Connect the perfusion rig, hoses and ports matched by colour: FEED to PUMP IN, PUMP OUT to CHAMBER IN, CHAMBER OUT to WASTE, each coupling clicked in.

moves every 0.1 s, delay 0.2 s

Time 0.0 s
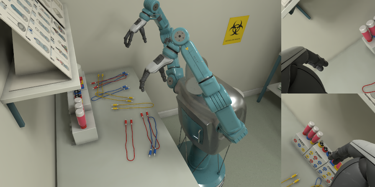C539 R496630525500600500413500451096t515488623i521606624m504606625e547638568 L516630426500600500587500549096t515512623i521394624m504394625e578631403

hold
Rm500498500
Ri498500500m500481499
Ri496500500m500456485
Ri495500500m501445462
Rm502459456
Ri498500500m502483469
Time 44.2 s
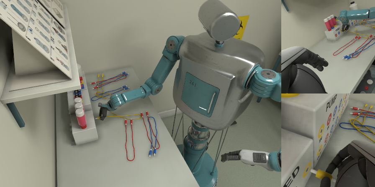C539 R439731470459586468470520593002t518534606i519557608m506545563e522695507 L601681365491592537598515486096t515512623i521394624m504394625e689624372

Rm500500501
R498500499500500499500
R497501498501500498500
R497500498501500498500
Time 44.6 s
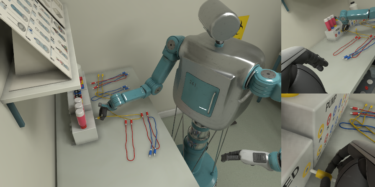C539 R439731470459586468470521593002t518534606i519557608m506545562e522695506 L601681365491592537598515486096t515512623i521394624m504394625e689624372

R498501499
hold
hold
hold
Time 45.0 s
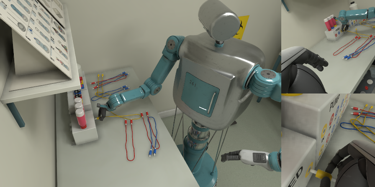C539 R438731469461587469471520593002t518534606i519558608m506546562e521694505 L601681365491592537598515486096t515512623i521394624m504394625e689624372

R500500500500501501500
R499500499
R498500499
R496500499
R495500498
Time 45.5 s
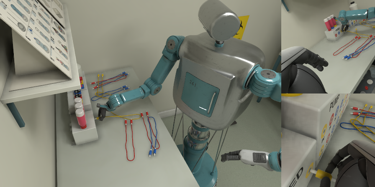C539 R437731469460586469471520594002t518534606i519558608m506546562e521694505 L601681365491592537598515486096t515512623i521394624m504394625e689624372

R495499498
R496499498t501510495i501490494
R497499499499500501500t501512494i501488493
Rt502514493i502486492
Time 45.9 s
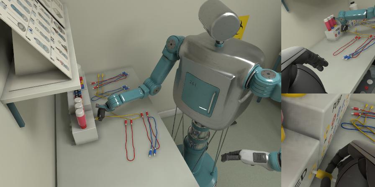C539 R436731469460587469472520594002t518534606i519558608m506546562e520693504 L601681365491592537598515486096t515512623i521394624m504394625e689624372

Rt503516491i504484490
Rt503517490i504483488
R496500498t505525483i506476481m500499501
R494499496500500502500t505528480i507474478
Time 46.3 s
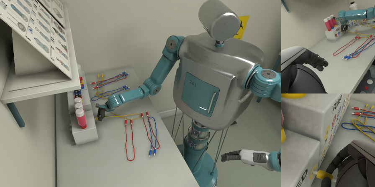C539 R436731468460586469472521594002t517535606i518558608m506546562e520693504 L601681365491592537598515486096t515512623i521394624m504394625e689624372

R492498495t505529479i507473477
R490498495
R490497495
R488496494
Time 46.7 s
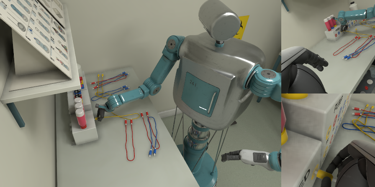C539 R435731468459586469472520594001t517536606i518558608m506545563e519693503 L601681365491592537598515486096t515512623i521394624m504394625e689624372

R488496493
R488496493
hold
R489496494
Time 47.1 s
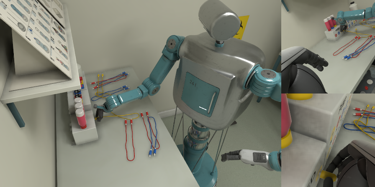C539 R433731467459586470472520594000t514537605i518559609m506545563e518692502 L601681365491592537598515486096t515512623i521394624m504394625e689624372

R492496496
R496498498
R499499500
R501499500
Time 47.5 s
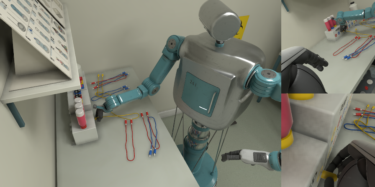C539 R433731467459586469472520594000t513537605i518559609m506545563e518692502 L601681365491592537598515486096t515512623i521394624m504394625e689624372

R501499500
R500499500
R500499500
hold
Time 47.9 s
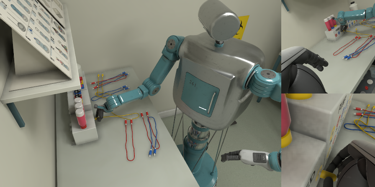C539 R433732467458585469471520594000t514537605i518559609m506545563e519693502 L601681365491592537598515486096t515512623i521394624m504394625e689624372

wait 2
Rt504517489i504481488
R499500500t501503498i501496498
Rt500499500i500501500
R500500500t500499500
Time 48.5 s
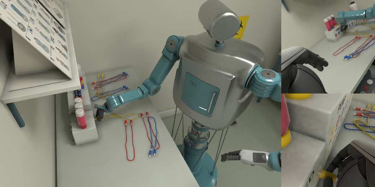C539 R434731467458585469471520594000t514537605i518559609m506545563e519693503 L601681365491592537598515486096t515512623i521394624m504394625e689624372

R501501500500499499500t500498500i499502500
R503501501500498498500t501497500i500502500
R504500502500498498500t501494501i499505499m500499503
R505500502500498498500t503495501i500504499m500500506e500500507
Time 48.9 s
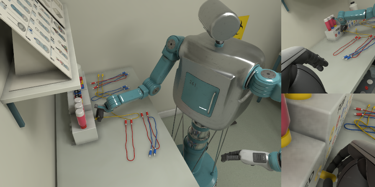C539 R434731468459586468470520593004t514534605i518561609m506545563e519693503 L601681365491592537598515486096t515512623i521394624m504394625e689624372

Rt503497500i500502499m500500506
Rt502500500m500500506
Rm500499505
hold
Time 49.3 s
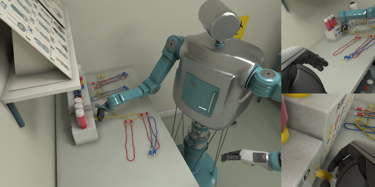C539 R435731468461586467469521593010t517529606i518565608m506544570e519693505 L601681365491592537598515486096t515512623i521394624m504394625e689624372

Ri500499500m500500502
R500501500t501504500i501495500
R501501499m500500501
R501501498t500504500i500495500m500500501
Rt500502500i500495500
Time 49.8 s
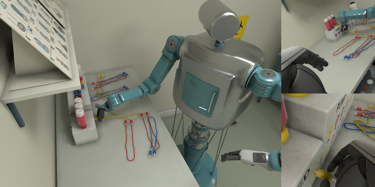C539 R435732468462586468469521593006t517532606i518562608m506543574e519693505 L601681365491592537598515486096t515512623i521394624m504394625e689624372

Rt500502500i500499500
Rt500499499i500498498
Rt500503497i501494496m500500498
Rt501507495i502490494m500500497
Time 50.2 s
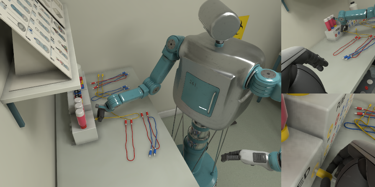C539 R436732468462586468469521593002t518534607i518560609m506543574e519693505 L601681365491592537598515486096t515512623i521394624m504394625e689624372

Rt501509496i502490495m500500497
Rt501509496i502489495m500500497
Rt501510496m500500497
Rm500500497
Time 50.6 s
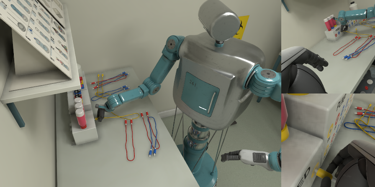C539 R436732468462586468469521593001t518534605i518558607m506543572e519693505 L601681365491592537598515486096t515512623i521394624m504394625e689624372

Rm500500497
Rt502513493i503486492m500500497
R498499498501498498500t503521486i505479484m500500497
R496497497502496496500t504527481i506474479
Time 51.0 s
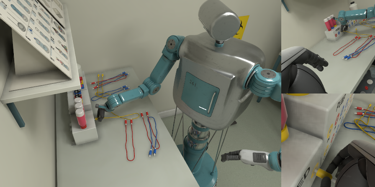C539 R436732468462586468469521593001t518535606i518558608m506543567e519693505 L601681365491592537598515486096t515512623i521394624m504394625e689624372

R494496496501496497500m500501498
R491496495500498499500t504528480i507473478m500501498
R488496493i507472477
R486496492m500501499
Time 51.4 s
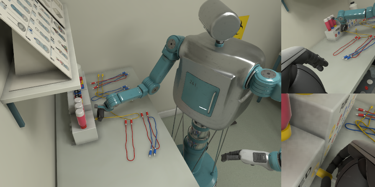C539 R435732468467589468467521592000t517536606i518559608m506544564e517692504 L601681365491592537598515486096t515512623i521394624m504394625e689624372

R486495492
R487495493
R488496493
hold
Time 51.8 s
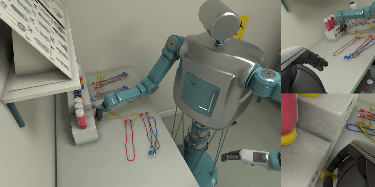C539 R433731467467589469468521592000t514538605i518559609m506545563e515690502 L601681365491593537598515486096t515512623i521394624m504394625e689624372

R490496492
R491496492
R496497495
R500499498
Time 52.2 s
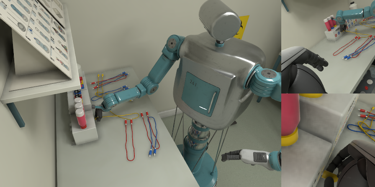C539 R433732467467589469468521592000t513538605i518559609m506545563e515690502 L601680365491593537598515486096t515512623i521394624m504394625e689624372

R503500499
R504500500
hold
hold
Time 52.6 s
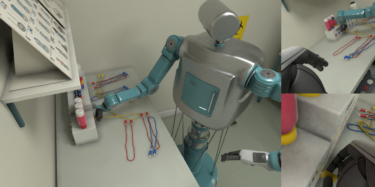C539 R434732467466588468467521592000t515537605i518559609m506545563e516691503 L601681365491592537598515486096t515512623i521394624m504394625e689624372

hold
Rt503514491i504483490
R499500500500500500500t500501500i500499500
Rt500499500i500501500
R500500500t500499500i500502500
R504501501500501501500t501498499i500502499
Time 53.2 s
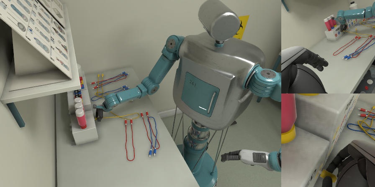C539 R434732467467588468467521592001t515536606i518559609m506545563e517691503 L601681365491592537598515486096t515512623i521394624m504394625e689624372

R509501502499502502500t501497500
R511501503499502503500t501494501i500504499m500499504
R511501503499502503500m500500506
R507500502t501497501i500502500m500500506
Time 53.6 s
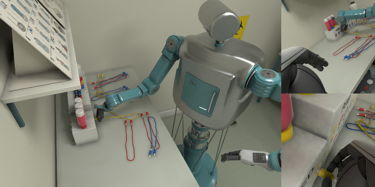C539 R436732468464587467468521592005t516533605i518562608m506545563e520693505 L601681365491592537598515486096t515512623i521394624m504394625e689624372

R502500501500501501500m500500506
R500500500t501500500m500499505
Rm500499504
hold
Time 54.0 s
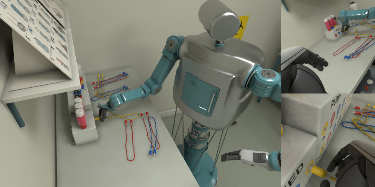C539 R438732469461586468469521593010t517529607i518565608m506544571e522694506 L601681365491592537598515486096t515512623i521394624m504394625e689624372

Rt500505500i500494500
hold
Ri500494500
Ri501494500
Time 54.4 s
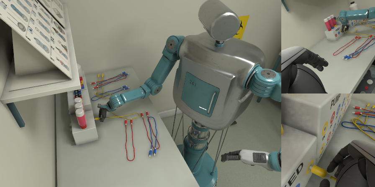C539 R438732468461586468469521593006t517532607i518562608m506544574e522694506 L601681365491592537598515486096t515512623i521394624m504394625e689624372

Rt500501500i500497500
Rt500502500i500500499
R500500499t500503500
Rt500503500
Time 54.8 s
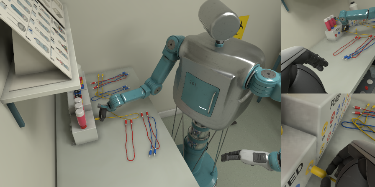C539 R438732468461586468469521593000t517535607i518557609m506544574e522694506 L601681365491592537598515486096t515512623i521394624m504394625e689624372

Rt500503500
Rt500500499i500498499
Rt501504497i501493497m500500498
Rt501508494i502490494m500500497
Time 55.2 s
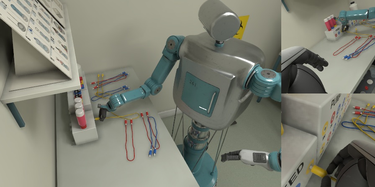C539 R438732468461586468469521593000t517537607i518559608m506544574e522694505 L601681365491592537598515486096t515512623i521394624m504394625e689624372

Rt501510493i502489494m500500497
R500500500t501511493i502489494m500500497
Rm500500497
Rm500500497
Rm500500497
